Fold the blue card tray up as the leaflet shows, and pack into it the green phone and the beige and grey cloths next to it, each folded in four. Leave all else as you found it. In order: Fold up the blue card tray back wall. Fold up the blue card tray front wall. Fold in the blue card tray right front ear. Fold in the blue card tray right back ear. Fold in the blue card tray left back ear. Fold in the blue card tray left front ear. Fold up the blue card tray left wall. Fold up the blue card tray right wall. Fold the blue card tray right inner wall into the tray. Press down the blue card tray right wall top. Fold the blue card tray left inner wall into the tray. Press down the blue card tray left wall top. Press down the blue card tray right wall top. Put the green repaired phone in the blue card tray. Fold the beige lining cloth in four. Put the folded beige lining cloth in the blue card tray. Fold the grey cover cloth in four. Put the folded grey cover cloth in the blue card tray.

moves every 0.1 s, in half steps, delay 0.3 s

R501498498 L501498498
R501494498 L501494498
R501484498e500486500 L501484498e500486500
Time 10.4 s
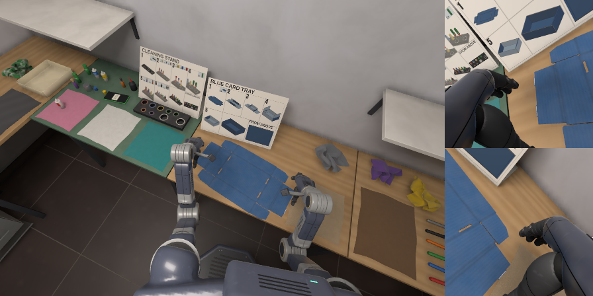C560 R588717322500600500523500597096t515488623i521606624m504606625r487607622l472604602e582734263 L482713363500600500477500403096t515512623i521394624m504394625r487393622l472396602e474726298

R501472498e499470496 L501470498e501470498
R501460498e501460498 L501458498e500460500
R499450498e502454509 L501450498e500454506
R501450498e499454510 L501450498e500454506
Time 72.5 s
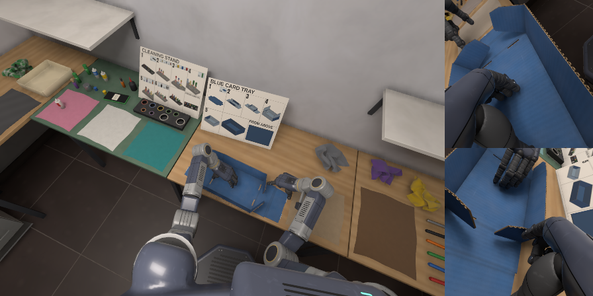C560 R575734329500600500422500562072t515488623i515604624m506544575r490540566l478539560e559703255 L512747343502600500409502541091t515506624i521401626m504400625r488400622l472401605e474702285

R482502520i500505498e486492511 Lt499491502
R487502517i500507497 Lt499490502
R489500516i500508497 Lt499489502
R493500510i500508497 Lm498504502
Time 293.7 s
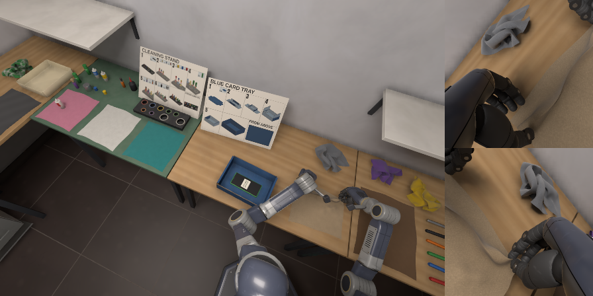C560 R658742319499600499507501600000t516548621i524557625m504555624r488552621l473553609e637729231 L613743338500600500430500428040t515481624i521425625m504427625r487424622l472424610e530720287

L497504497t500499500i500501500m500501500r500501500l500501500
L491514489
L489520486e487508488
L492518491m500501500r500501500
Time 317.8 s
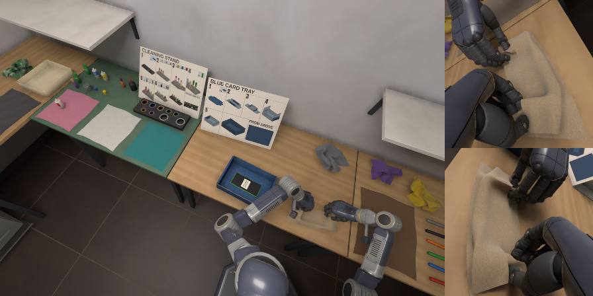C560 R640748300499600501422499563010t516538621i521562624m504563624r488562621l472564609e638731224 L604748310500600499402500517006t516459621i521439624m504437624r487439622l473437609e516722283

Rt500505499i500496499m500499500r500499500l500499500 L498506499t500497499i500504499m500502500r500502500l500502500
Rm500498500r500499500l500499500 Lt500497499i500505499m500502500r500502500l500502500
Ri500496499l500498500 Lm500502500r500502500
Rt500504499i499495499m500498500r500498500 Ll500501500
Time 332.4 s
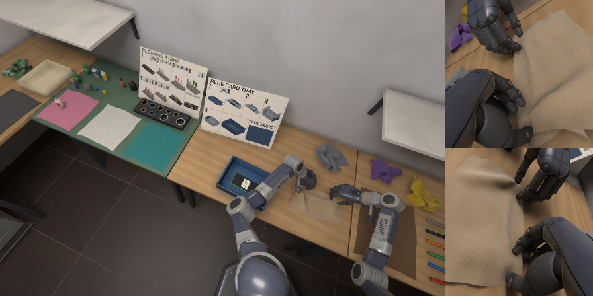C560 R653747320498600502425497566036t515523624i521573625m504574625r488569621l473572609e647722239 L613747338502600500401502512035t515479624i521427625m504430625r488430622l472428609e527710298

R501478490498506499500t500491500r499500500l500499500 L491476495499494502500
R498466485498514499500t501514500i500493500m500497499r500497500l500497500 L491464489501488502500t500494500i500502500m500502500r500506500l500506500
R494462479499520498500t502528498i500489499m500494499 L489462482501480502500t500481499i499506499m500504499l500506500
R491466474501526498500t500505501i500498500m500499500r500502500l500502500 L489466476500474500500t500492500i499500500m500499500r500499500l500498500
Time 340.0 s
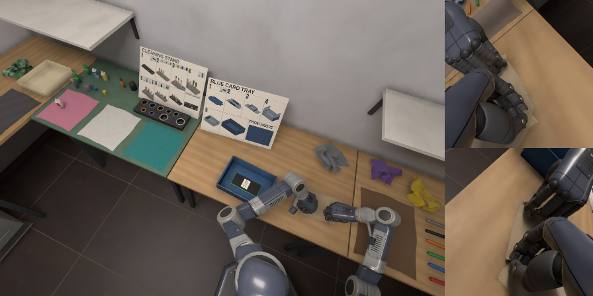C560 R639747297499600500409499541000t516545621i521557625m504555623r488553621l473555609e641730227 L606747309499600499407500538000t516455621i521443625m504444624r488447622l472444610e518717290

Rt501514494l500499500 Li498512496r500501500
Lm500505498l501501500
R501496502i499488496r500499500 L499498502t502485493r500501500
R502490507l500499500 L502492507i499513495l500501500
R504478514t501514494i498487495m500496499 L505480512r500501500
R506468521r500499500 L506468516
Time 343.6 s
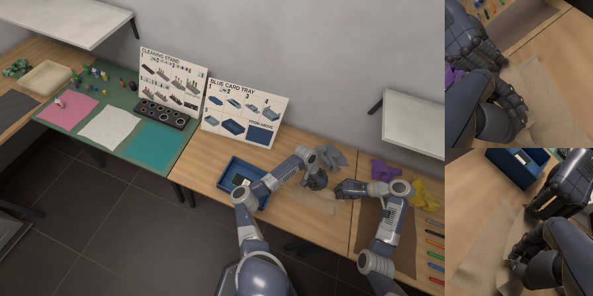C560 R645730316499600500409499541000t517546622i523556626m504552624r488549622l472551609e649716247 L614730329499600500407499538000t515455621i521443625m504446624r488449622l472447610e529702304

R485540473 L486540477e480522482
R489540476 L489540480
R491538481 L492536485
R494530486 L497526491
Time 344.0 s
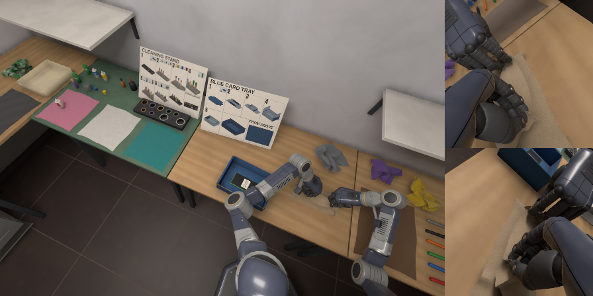C560 R641738311499600500409499541000t517546622i523556626m504552624r488549622l472551609e646721241 L611738325499600500407499538000t515455621i521443625m504446624r488449622l472447610e525706301

R497522491 L499518496
L499510498
R499506498 L499504498
hold
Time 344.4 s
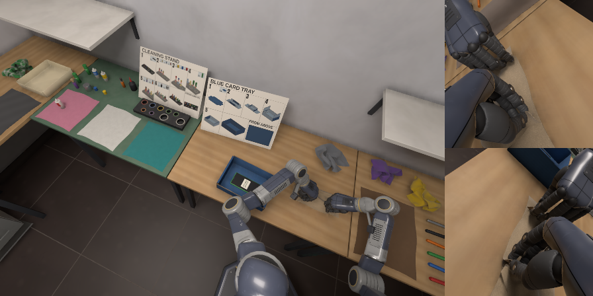C560 R640745307499600500409499541000t516546622i523556626m504552624r488549622l472551609e644726234 L609746322499600500407499538000t515455621i521443625m504446624r488449622l472447610e523711297

hold
hold
hold
hold
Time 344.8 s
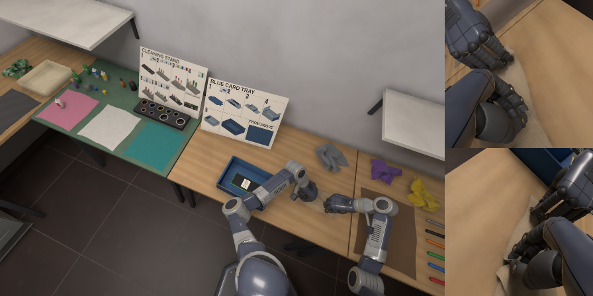C560 R640746307499600500409499541000t516546621i523556626m504552624r488549622l472551609e643726234 L609746322499600499407499538000t515455621i521443625m504446624r488449622l472447610e523711297

L501496498
hold
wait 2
R500502500 L499502498
R502506501 L499506498
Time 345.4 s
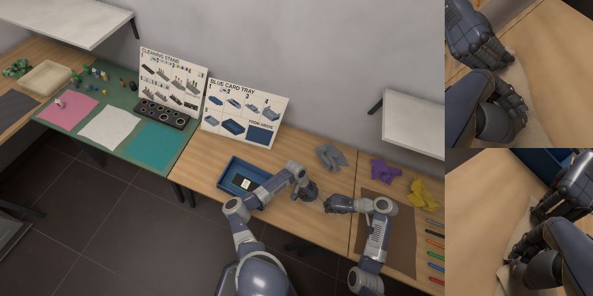C560 R640746307499600500409499541000t516546621i523556626m504552624r488549622l472551609e643726234 L609746322499600500407499538000t515455621i521443625m504446624r488449622l472447610e523711297

R502508501 L499510498
R502508501t502515493 L498510499
R504508499t501509496i497489496m500498499r500502500l500502500 L496506501t502490496i500509496m501502499r500498500l500499500
R507508498t500497500i498497498m500503500r500507500l498507500 L494506500t501503501i500502499m501497501r500493500l500495500
R509508497t499487503i498505500m500509501r500513501l499511500 L493506502t500512503i500496500m500493501r500493499l500491500
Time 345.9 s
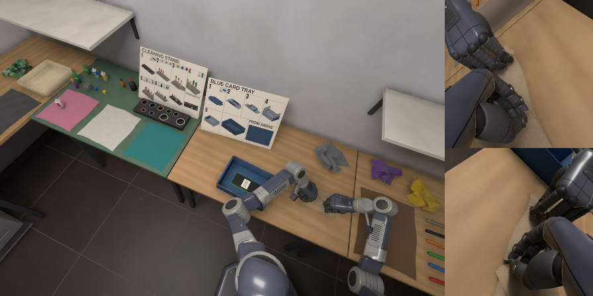C560 R640747307499600500409499541000t516546621i523556626m504552624r488549622l472551609e644726234 L609747322499600500407500538000t515455621i521444625m504446624r488449622l472447610e523712296

R509508497i499503500m500507501r500508500l500508500 L491504502t500513503i500496500r500492500l500493500
R508506494t500483503i499509500m500511501r500508500l501510500 L491504503t500516502i500491500m500491500r500491500l500492500
R508506494t500492501i500505500m500504500l501505500 L491506503t500507501i500494501m500496501r500495501
R507508496t500487500i500511499m500508500r500509500l500509500 L491504503t500510500i500489500m500492500r500492500l501492500
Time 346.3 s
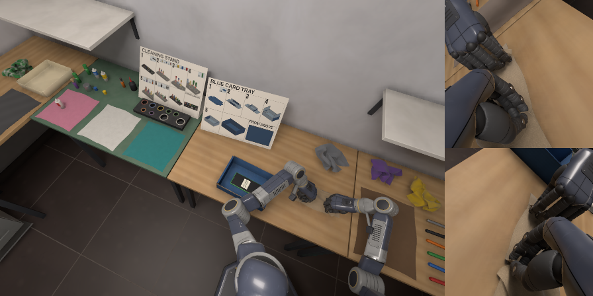C560 R641747307499600500409499541000t515543622i521558625m504555625r488555622l471557609e644726234 L609747322500600500407500538000t515458622i521442625m504443625r488444621l472442610e523712296

R507506496t500490500i500507499m500503500r500504500l500504500 L491504502i500492500m500496500r500495500
R508508494t500482500i499513499m501510500r500509500l500509500 L491506502t500513500i500487500m500491500r500491500l500491500
R508508494t500486501i500509500m501508500r500504500l500505500 L491504502t500510500i500491500m500494500r500496500l500495500
R508506494t500481500i500513499m501514500r500509500l500509500 L491504502t500515500i500486500m500489500r500492500l500492500
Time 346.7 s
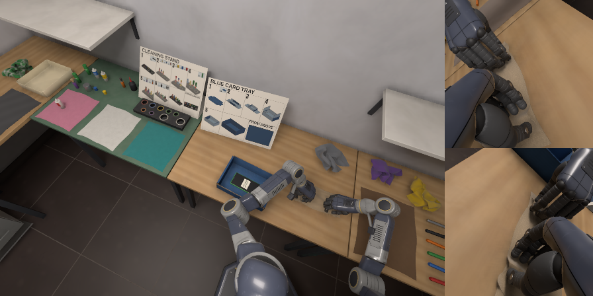C560 R642747306499600500409499541017t515532624i521565625m504564625r488564622l472566609e644726234 L607747323500600499407500538021t515471624i521434625m504435625r488435622l472434610e522712296

R508506494t500482501i500509500m500512501 L494504500t500512500i500489500m500490500r500495500
Rt500482500i500507500m500510500 Lt500503500i500491500m500491500
R503504497t500492501i500500501m499504500r500499500l500499500 L498502499t500496501m500495501
R503498497t500509500i500492501m500497500l500497500 L500492500i500500501m500498501
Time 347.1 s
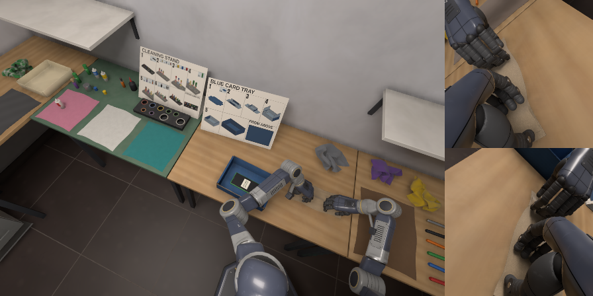C560 R644747306499600500409499541043t515520623i521580624m505575624r488574622l472576609e645726234 L605747323500600500407500538047t515485624i521422624m504424624r487426622l473424610e520712295

R501486496t501522498i500486500m500492500 L502482501t500496500i500503501m500500501
R499470498t502526495i500486499m500491499r500499500 L507468506i500507501m500504501
R496458499t501519495i500490498m500492499r500497500l500498500 L508456515i500507500m500505500
R496456501t499485503i500505501m500503501r500503500l500503500 L512456522m500505500
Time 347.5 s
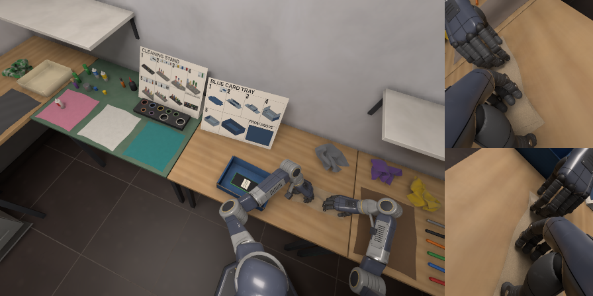C560 R644747306499600500409499541046t515518624i521579625m504579624r488575622l472576609e645726234 L605746324499600499407500538053t515484625i521416625m504418625r487423622l473421610e521712296

R496458501 L517460526
R497468503t499481504e499488518 L516470524e518468524
R497478503r500501500 L513480519
L508490509
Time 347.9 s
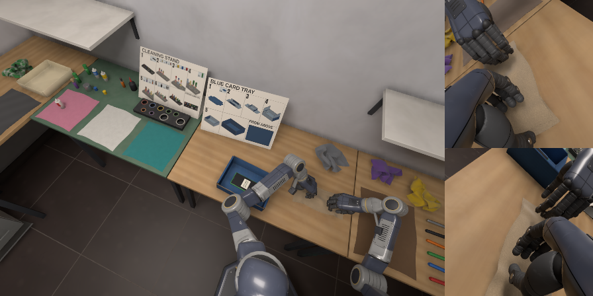C560 R644739306499600500409499541019t516536620i521568624m504571624r488573622l472575609e646724236 L607739327499600500407499538045t515483624i521423625m504422626r487423622l473421610e523708300

R499496498 L502496501
hold
hold
R494502498m500499500 L508500509
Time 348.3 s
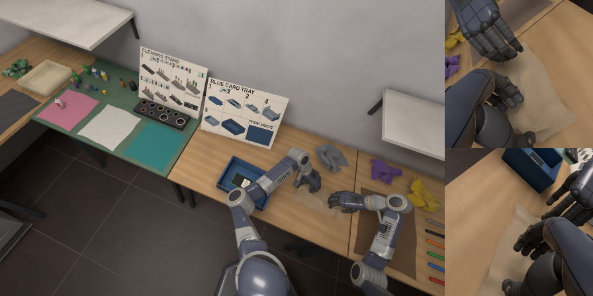C560 R643734307499600500409499541044t515518624i521576625m504577625r488577622l473579609e646722239 L610734331499600499407499538044t515483624i521423625m504424625r487423622l473421610e526703304

R488506498t500501500r500499500l500499500 L517500520500502500500r500501500l500501500
R482510499 L529502528500504500500t500496500i500503500m500502500
R477512501 L540508527501504498500t500501500i501500500m500501500
R473514506 L548512513t500495500i500503500m500502500
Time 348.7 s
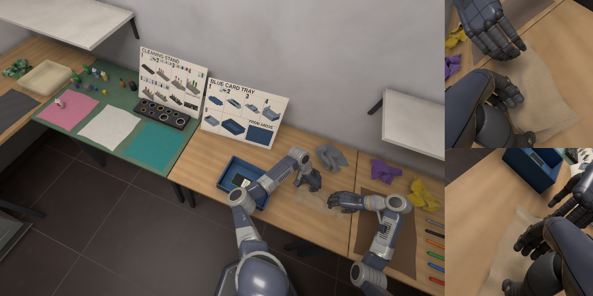C560 R642735306499600500409499541043t515518624i521576625m504576625r488577622l473579609e645723239 L612734334499600499408499538044t515483624i521423625m504424625r487424622l473421610e529701305

R470516510 L556516496502502501500t500501500i501500500m500499500
R468518509 L561520485i500501500
R468520509 L563522479i500499500m500499500
R474520509 L555522477
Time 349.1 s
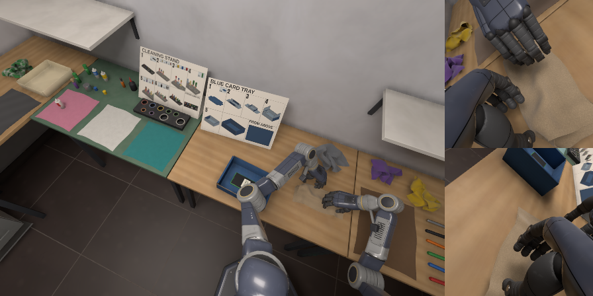C560 R636738308499600500409499541042t515518624i521576625m504576625r488576622l473578609e643724238 L622737337499600499409500541040t515480624i521425625m504425625r488424622l473422610e539697306

R479518506 L545522476
R484512506 L533516481
R489508503 L521512487
R493512502 L508514494
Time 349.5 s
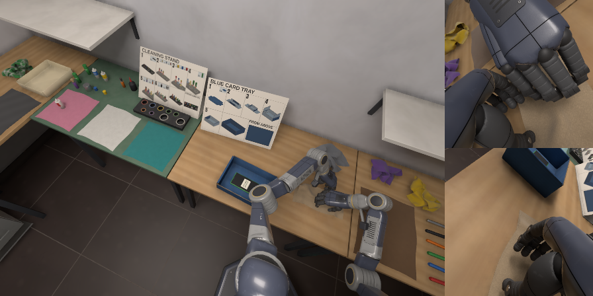C560 R631742310499600500409499541042t515518624i521576625m504576625r488576622l473578609e641725237 L634742333499600500409499541042t515482624i521425625m504424626r488424622l473422610e548696305

R496518499 L501518496e504500499
R499520498 L501518498e502500499
R500518500 L498516499e505502497
R501512498 L499510498e505502497
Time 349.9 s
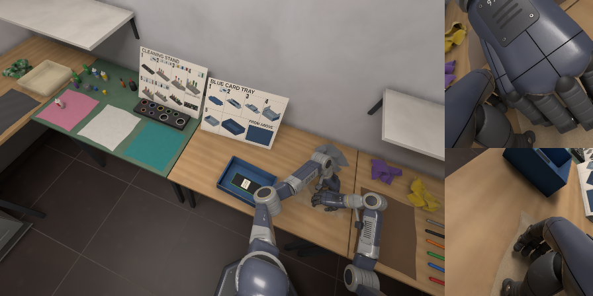C560 R629746311499600500409499541042t515518624i521576625m504576625r488576622l473578609e640726236 L638746331499600500409499541042t515482624i521425625m504424625r488424622l473422610e552696303

Ri500499500 Le502500499
Rt499500500i501499500
hold
Rm499500500
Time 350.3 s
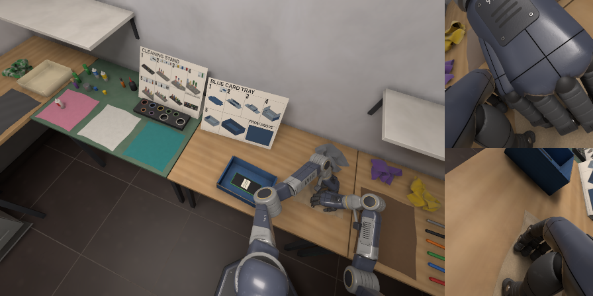C560 R629747311500600501409499541042t516518624i521576625m504576625r488576622l473578609e640726236 L638747331500600500409500541042t515482624i521425625m504425625r488424622l473422610e552696303

Lm499499501
hold
Rt499503500i500497500m500497500r500497500l500497500 Lt500497500i500502500m500502500r500503500l500502500
Rt499505500m500499500r500494500l500494500 Lt500495500m500501500r500506500l500506500
Rt500511498i500494499m501497499 Lt501489499i500505500m500502500
Rt500517497i500492499m501496499r500496500l500496500 Lt501484497i500508499m500504499r500504500l500505500
Ri500492499r500498500 Lt501485497i500508499m500505500r500503500
R499510498t501510498i499493499m500496500r500497500l500497500 Lt501490498i500508499m500505500r500503500l500504500
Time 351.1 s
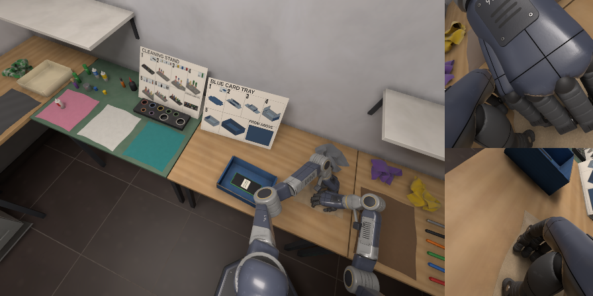C560 R629747311499600501409499541040t516519624i521574625m504574625r488572622l473574609e640726236 L638747331500600500409500541039t515480624i521426625m504426625r488428622l472426610e552696303

Rt501506499i499493499m500496500r500496500l500496500 Lt500494499i500507499m500504500r500504500l500504500
Rt501505499i500493499 Lt500495499i500507499m500504500r500504500l500505500
Rm500497500r500497500l500497500 Lt500495499m500504500r500504500
Rt501504499i500494499m500497500r500497500l500497500 Li500505499m500504500r500504500l500503499
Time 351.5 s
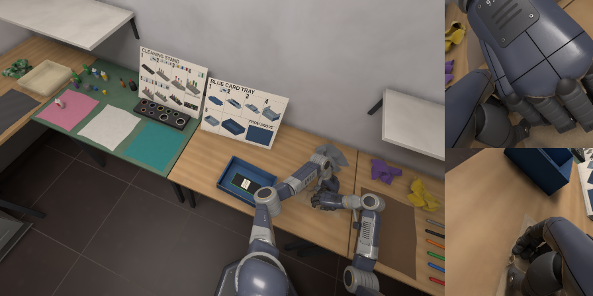C560 R629747311499600501409498541019t515535621i521568624m504569624r488568622l473570609e640726236 L638747331500600500409500541017t516464622i521433624m504432624r488432622l472431610e552696303

Rt501505499 Lt500496499l500503499
Ri500494499m500498500r500498500l500498500 Lt500496499i500504499m500503500r500503500l500503500
R501508496t501505499m500498500r500498500l500498500 Lt500496499i500503500m500503500
Li500503500r500502500l500502500
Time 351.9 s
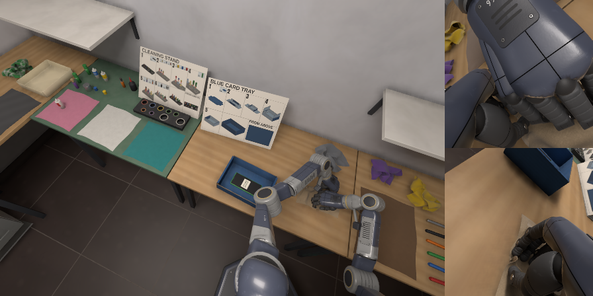C560 R629748311498600501409498541013t516537621i521564624m504565624r488564622l473566609e640726236 L638748331500600500409500541008t517460621i521439623m504436624r488438622l472436609e552696303

Rt500504499i500496500m500498500r500498500l500498500 Lt500496499
Rr500498500l500498500 Lt500496499i500503500m500503500r500502500l500502500
Rt500504499i500496499m500498500 Li500503499r500502500
Ri500496499r500498500l500498500 Lt500496499i500504499m500503500r500502500l500502500
Rt501504499m500498500 Lt500495499r500502500
Lm500502500
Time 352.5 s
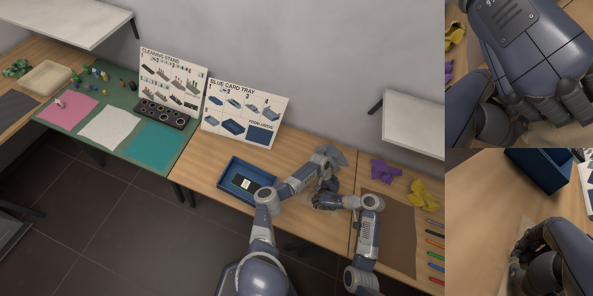C560 R629748311499600501409498541006t516540621i521560624m504562624r488561622l473563609e640726236 L638748331500600500409500541003t517458621i521441624m504439624r488441622l472439609e552696303

Rt501504499r500499500 Li500504499m500502500l500501500
Ri499496499m500499500l500499500 Lt500494498i500505499m500503500r500501500l500502500
Rt501504499r500499500 Lr500501500
Rt501507498i500494499m500498500 Lt500491497i499507498m500503499
R501506498t502512496i500492498m500497500r500499500 Lt501486494i499510497m500504498r500501500
R499504498t502512495l500499500 L498504499t501486494m500504499r500501500l501501500
R499504498t502513495i499492497m500496499r500498500l500498500 L498502499t501486494i500511496r500502500
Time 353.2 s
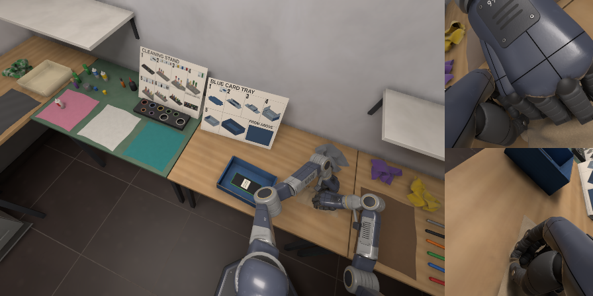C560 R629748311499600501409499541003t515541621i521558623m504560623r488558622l473560609e640726236 L638747331500600500409500541000t517458622i521442624m504443624r488444622l472442609e552696303

R499502498t502513495i499491497m500496499r500498500 L498502499500500500500m500503499l500502500
Rl500498500 Lt501486494i499512496m500503499r500502500
Ri500490497m500496499r500498500
Rt502513495l500498500 Ll500501500
